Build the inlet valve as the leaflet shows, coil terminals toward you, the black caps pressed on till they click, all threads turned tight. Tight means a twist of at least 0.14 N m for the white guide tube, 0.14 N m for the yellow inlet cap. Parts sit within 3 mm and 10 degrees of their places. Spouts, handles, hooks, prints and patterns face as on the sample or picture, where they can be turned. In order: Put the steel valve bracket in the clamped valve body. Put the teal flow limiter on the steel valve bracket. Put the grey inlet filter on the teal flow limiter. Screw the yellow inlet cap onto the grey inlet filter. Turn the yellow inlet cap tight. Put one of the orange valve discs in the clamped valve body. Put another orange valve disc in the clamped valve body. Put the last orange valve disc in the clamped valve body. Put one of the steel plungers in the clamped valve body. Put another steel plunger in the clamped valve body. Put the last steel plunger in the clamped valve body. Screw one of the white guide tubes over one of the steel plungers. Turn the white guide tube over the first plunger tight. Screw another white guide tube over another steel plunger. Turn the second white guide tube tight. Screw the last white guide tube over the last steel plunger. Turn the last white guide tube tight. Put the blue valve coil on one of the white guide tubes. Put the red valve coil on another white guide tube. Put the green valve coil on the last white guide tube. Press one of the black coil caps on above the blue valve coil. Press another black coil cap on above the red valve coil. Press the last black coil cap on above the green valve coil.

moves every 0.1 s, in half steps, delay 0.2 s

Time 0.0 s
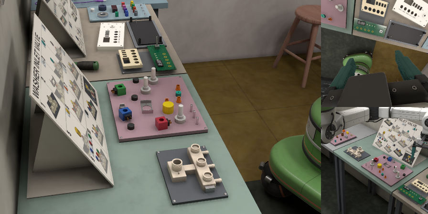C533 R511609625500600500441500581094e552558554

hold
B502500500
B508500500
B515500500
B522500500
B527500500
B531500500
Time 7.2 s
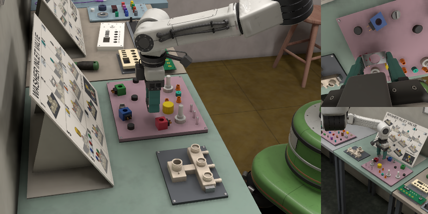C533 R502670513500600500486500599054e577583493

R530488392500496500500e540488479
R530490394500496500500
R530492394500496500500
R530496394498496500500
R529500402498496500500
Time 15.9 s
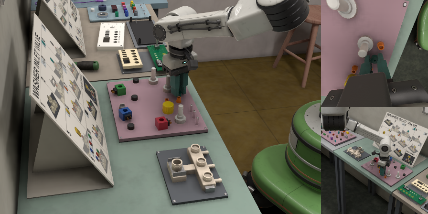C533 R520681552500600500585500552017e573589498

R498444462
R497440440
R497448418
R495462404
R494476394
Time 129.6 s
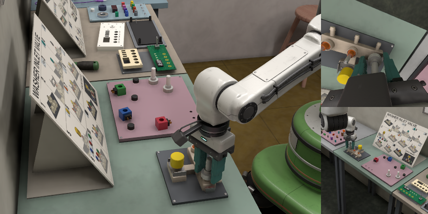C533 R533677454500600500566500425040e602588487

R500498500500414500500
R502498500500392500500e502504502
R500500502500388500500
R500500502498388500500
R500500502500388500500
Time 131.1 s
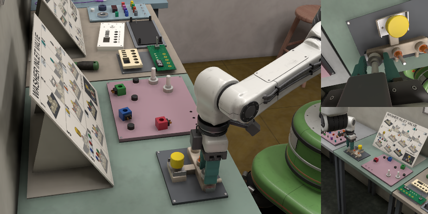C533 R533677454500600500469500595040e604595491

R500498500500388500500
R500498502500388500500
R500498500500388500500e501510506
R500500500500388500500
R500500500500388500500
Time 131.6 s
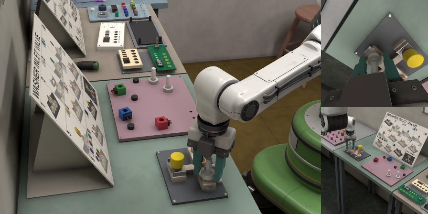C533 R533677454500600500403500523040e604597492

R500500502500388500500e501510508
R500498500500388500500
R500500500500388500500
R500500500500388500500e501512510
R502498500500388500500
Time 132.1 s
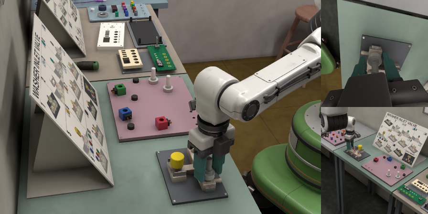C533 R533677454500600500429500430040e603600494

R502498500500388500500
R500500502498388500500e499514510
R500500500498388500500
R500500500500396500500
R500500500500434500500
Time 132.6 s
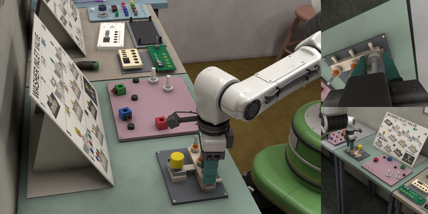C533 R533677454500600500522500402040e603604497

R500498500500474500500
R500498500
R500498500500500500460
hold
hold
hold
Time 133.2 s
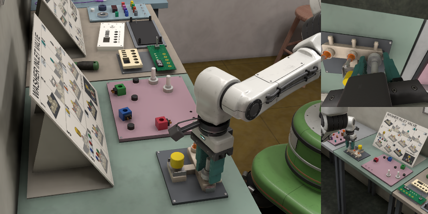C533 R533677454500600500550500413040e602605498

hold
hold
hold
hold
R500500500500544500500e503490492
R500500500500588500500
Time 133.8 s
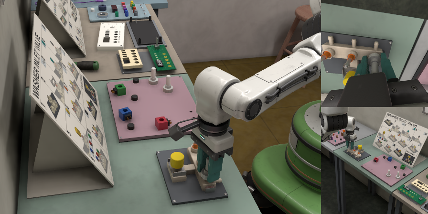C533 R533677454500600500550500413030e602605498

R500500500500608500500
R500500500500610500500e503486490
R500500500500610500500
R500500502500608500500
R500500502500608500500e503484490
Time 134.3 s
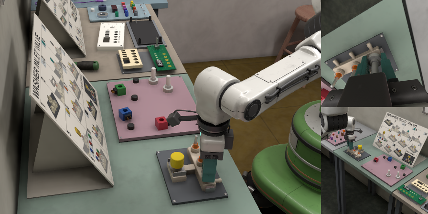C533 R533677453500600500472500404030e603602495

R500500502500610500500
R500500502500610500500
R500500502500610500500
R500500502500610500500e501486490
R500500502500608500500
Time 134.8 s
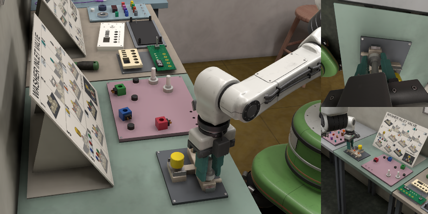C533 R533677453500600500405500470030e603599493

R500500502500608500500
R500500502500610500500
R502500502500610500500e499486492
R502500502500610500500
R502500502500610498500
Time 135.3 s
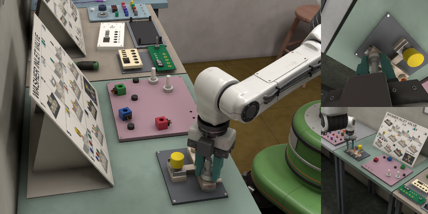C533 R533677453500600500422500563030e603595491

R502500502500608498500
R502500502500608500500
R502500502500610500500e501488492
R502500502500610498500
R502500502500610498500
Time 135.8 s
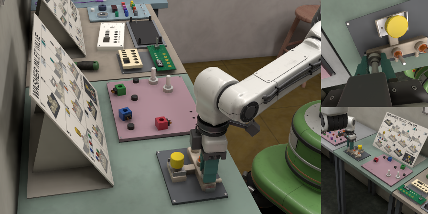C533 R533677454499600500509500600030e603593490

R502500500500608500500
R502500500500608500500e499488494
R502500500498610500500
R502500500498610500500
R502500500500610500500
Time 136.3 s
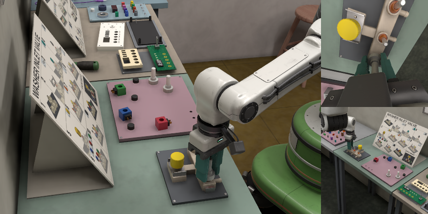C533 R533677454500600500588500547030e603590488

R502500500500610500500e498490496
R500500500500608500500
R500500500500604500500
R500500500500584500500
R500498500500556500511
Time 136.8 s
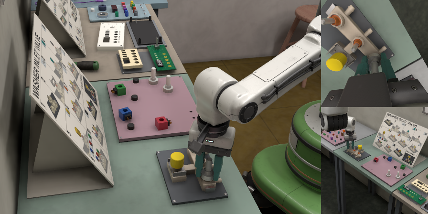C533 R533677454500600500588500453030e602589488

R500498500500528500500
hold
hold
hold
hold
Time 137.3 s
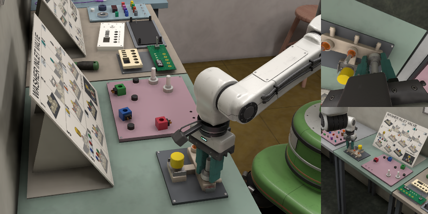C533 R533677454500600500566500425036e602589488

R500500500500494500500
R500500500500456500500e502498500
R500500500500414500500
R500500500500392500500
R500500502500388500500e500506502
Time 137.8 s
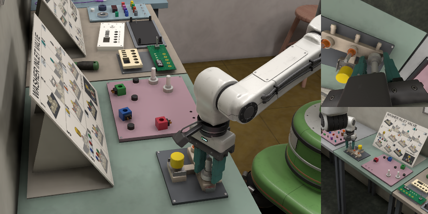C533 R533677454500600500575500434041e602589488

R502500502500388500500
R502498500500388500500
R500498500500388500500
R498498500500388500500e498504502
R500500502500388500500
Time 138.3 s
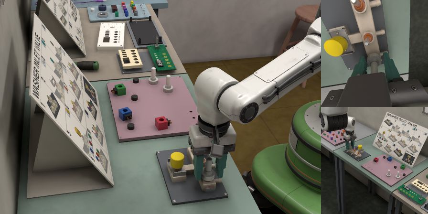C533 R533677454500600500593500536041e603591489

R500500500500388498500
R500500500500388498500
R500498500500388500500e500506502
R500500500500388500500
R500500500500388500500
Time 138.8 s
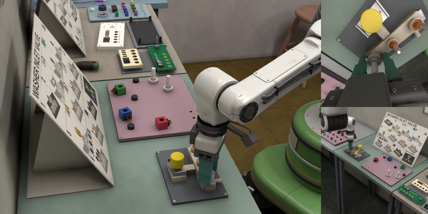C533 R533677454500600500519500598041e603593490

R500500502500388500500
R502498500500388500500e502508504
R500498500500388500500
R500500500500388500500
R500500502500388500500e501510506
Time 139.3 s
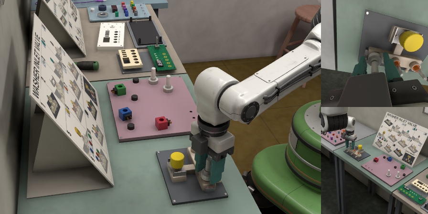C533 R533677454500600500426500568041e603596491

R500500500500388500500
R500498500500388500500
R500500502500388500500
R500498500500388500500e498508504
R500500500500388500500
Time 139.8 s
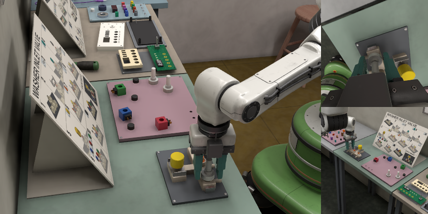C533 R533677454500600500404500473041e603599494

R500498498500388500500
R500500502500388500500
R500500502500388500500e499512508
R500500500500388500500
R500498498500388500500
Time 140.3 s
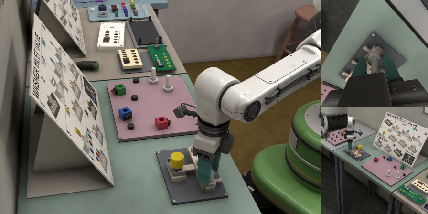C533 R533677454500600500472500404041e603602496

R500500502500396500500
R500500502500434500500e498506504
R500500500500474500500
hold
R500498500500500500460
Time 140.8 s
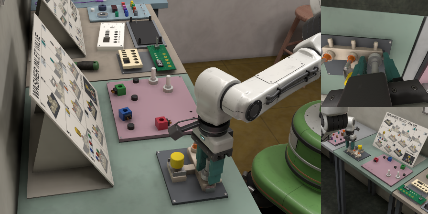C533 R533677454500600500549500413041e602605497

hold
hold
hold
hold
hold
hold
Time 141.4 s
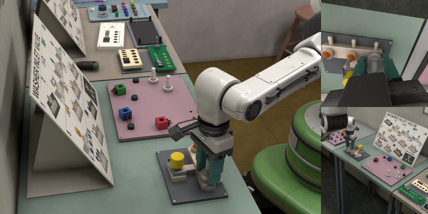C533 R533677454500600500549500413031e602605497

hold
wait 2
R500500500500544500500
R500500500500588500500
R500500500500608500500e503484488
R500500500500608500500
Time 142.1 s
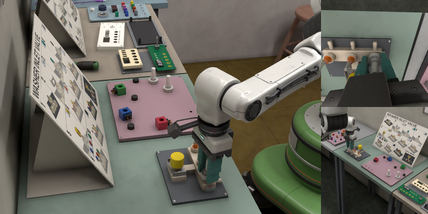C533 R533677454500600500521500402031e603604497

R500500500498608500500
R500500502500608500500
R500500502500610500500e503484490
R500500502500610500500
R500500502500610500500
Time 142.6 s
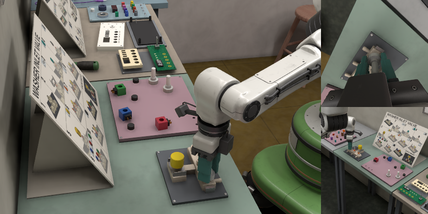C533 R533677453500600500431500428031e603600494

R500500502500610500500
R500500502500610500500e501486490
R500500502500608500500
R500500502500608500500
R500500502500610500500
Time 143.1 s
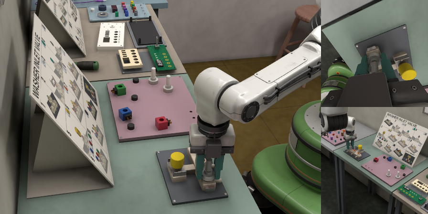C533 R533677453500600500402500518031e603597492

R502500502500610500500e499486492
R502500502500610500500
R502500502500608500500
R502500502500608500500
R502500502500610498500e497488492
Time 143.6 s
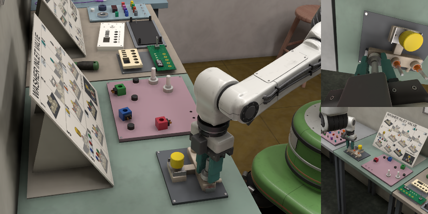C533 R533677454500600500461500592031e603594491

R502500502500610498500
R502500502500610498500
R502500502500608500500
R502500500500608500500e497488494
R502500500500610500500
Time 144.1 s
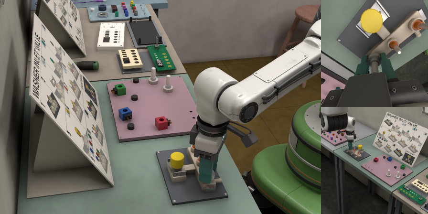C533 R533678454500600500555500583031e603592489

R502500500500610498500
R502500500500610500500
R502500500500610500500
R502500500500608500500e497488494
R500500500498608500500
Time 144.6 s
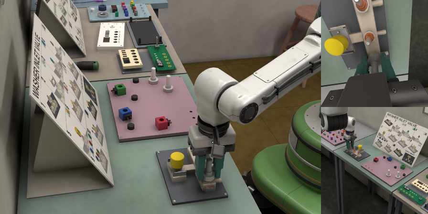C533 R533678454500600500600500499031e602590489

R500500500498604500500
R500500500500584500500
R500500500500556500510
R500500500500528500500
R500500500500510500500
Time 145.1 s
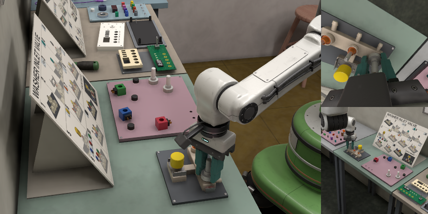C533 R533678454500600500570500428031e602589488

hold
hold
hold
hold
hold
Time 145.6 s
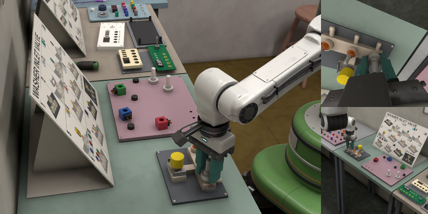C533 R533678454500600500566500425040e602589488

R500498502500494500500
R500498500500464500500
R502500500500432500500e500498498
R500500500500414500500
R500498500500412500500
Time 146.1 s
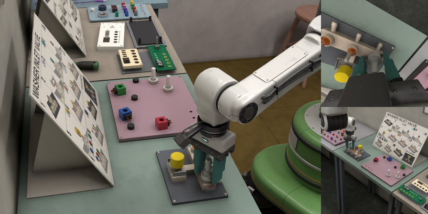C533 R533678454500600500583500444041e602589488

R500498502500410500500
R500500500500410500500
R500500500500410500500
R500498500500418500500e500500500
R500498500500448500500
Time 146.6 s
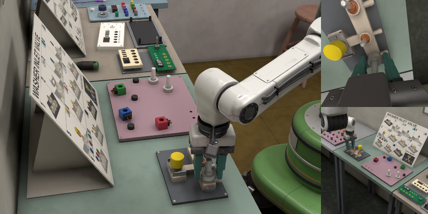C533 R533678454500600500598500521041e603591489

R500498500500480500500
hold
R500500500500500500460
R500500500
hold
hold
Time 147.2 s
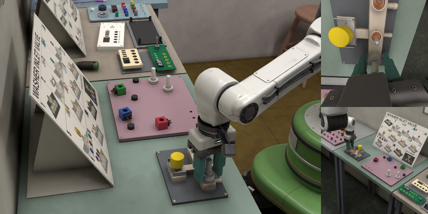C533 R533678454500600500590500544041e603591489

hold
hold
hold
hold
R500500502500538500500
R500500502500576500500
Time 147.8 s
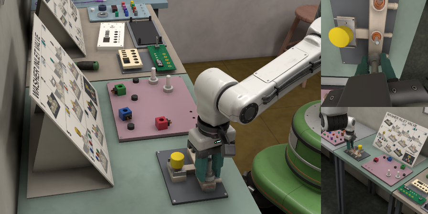C533 R533678454500600500590500543030e603591489

R500500502500588500500
R502500500500582500500
R502500500500566500500e500492496
R500500500500494500500
hold
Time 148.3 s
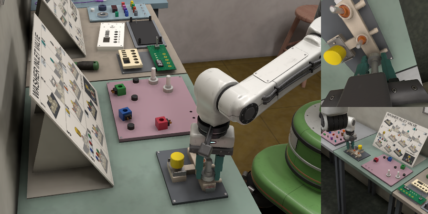C533 R533678454500600500599500484031e602590489

hold
hold
hold
R500498500500498500510
R500498500500498500509
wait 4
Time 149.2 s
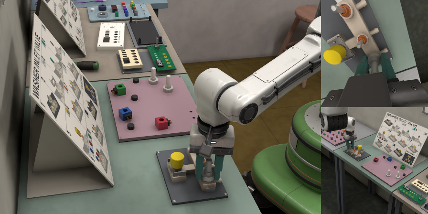C533 R533678454500600500600500492031e602590488

hold
hold
R500488502
R500474502
R500452500
R500440502
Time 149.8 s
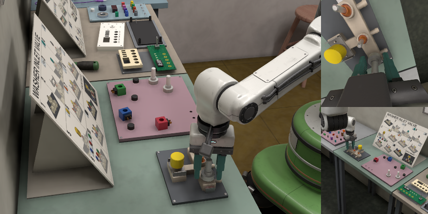C533 R533676454500600500600500493040e603589488

R496448519500494500500
R492466539500484500504
R486480568500464500500
R482484591500444500500
R480490607500428500500
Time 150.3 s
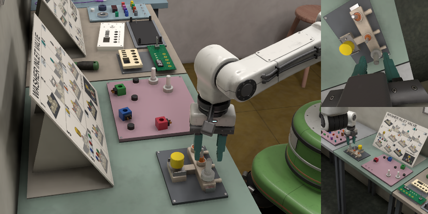C533 R532665458500600500600500498040e607585486

R477492613502420500500e497522510
R477496613502418500500
R477498615502418500500
R477498615500418500500
R477498613500416500500
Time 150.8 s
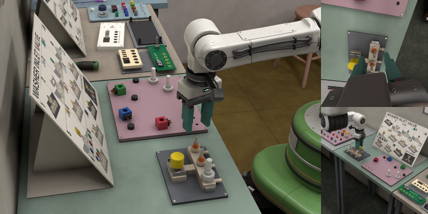C533 R526663487499600500578501563044e608593489

R479500613502416500500
R479500615502418500500e464548538
R477502615500418498500e458548541
R477502615500418498500e455552549
R477504613502418500500e458556559
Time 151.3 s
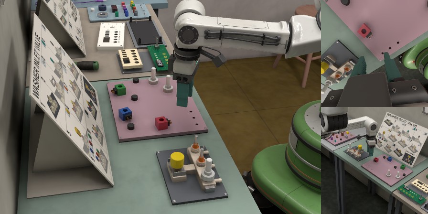C533 R521662517500600500515500599044e600605498

R479504611500418500500e459554565
R478508609500420500500e459550567
R480510603500428500500
R484512584500446500500
R487514566500464500500
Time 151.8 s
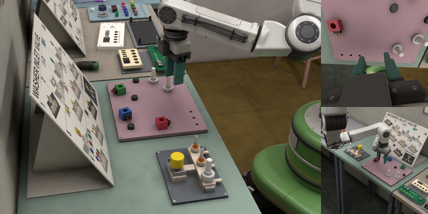C533 R515664547500600500445500584044e589619515

R493514541500480502500
R497514525500490502500
hold
hold
hold
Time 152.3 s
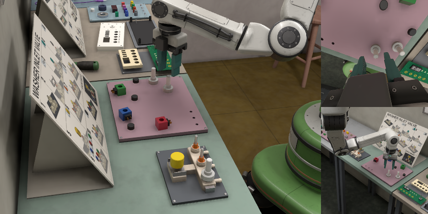C533 R512667559500600500426500568044e586623523

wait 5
R500508500
R500518500
R500532502
R500540502
R500546500
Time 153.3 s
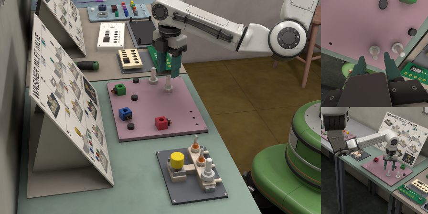C533 R512670559500600500427500568044e587624524

R502546500e507506505
R502540500
R500530498500500500460
R500518500500500500460
R500510502500500500460
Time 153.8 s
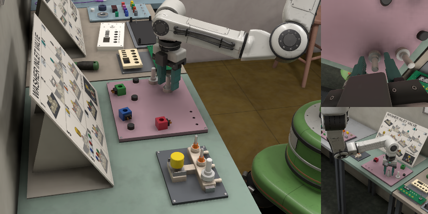C533 R512681559500600500426500568044e589626526

hold
R500500500500500500460
hold
hold
hold
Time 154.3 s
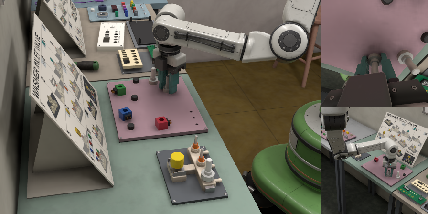C533 R512683559500600500426500568031e589626526

hold
R500492500
R500482498
R501466492500492500500
R506454479500478500500
R510448450500452500500
R515448424500428498500
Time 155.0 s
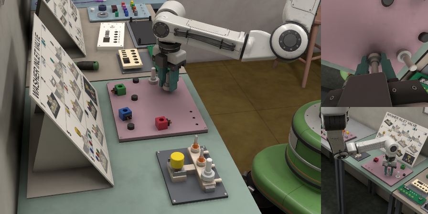C533 R512678558500600500424500565031e589626525

R519456405500412498500e534508496
R521466399500408500500e534508498
R520474395500406500500e530508503
R520480395500404500500e525506505
R522484393498404498500e518504502
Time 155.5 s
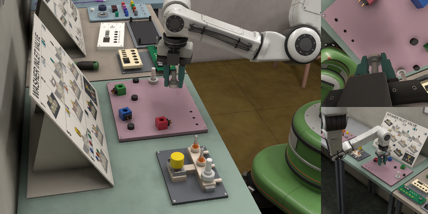C533 R517667536500600500400500500031e598628525

R522486393498406498500e512502499
R522488393498406500500e507498493
R522490391498406500500e505494487
R522490391500404500500e500490484
R520492393500404500500e496488480
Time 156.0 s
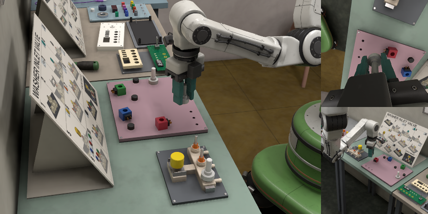C533 R522663508500600500436500424031e601628524

R520494393498406500500e494484479
R520496393498408500500e491482475
R519498401498416500500e491480473
R518502411498430500500
R514508432498452500500
